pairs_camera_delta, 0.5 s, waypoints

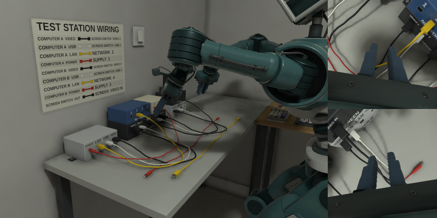R 190 -90 1304, -22 72 66, 90 -11 42, 19. L -27 9 980, -51 83 23, -2 -27 96, 19. Base. Camera 420, 1 -96 -27

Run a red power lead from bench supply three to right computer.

R: position x=+74 y=+27 z=-9 rotation rx=+0.7 ry=+29.1 rz=+8.0 | L: position x=+2 y=+39 z=-141 rotation rx=-0.1 ry=-32.2 rz=-9.5 | base forward=+0 left=+0 turn_left=+0.0
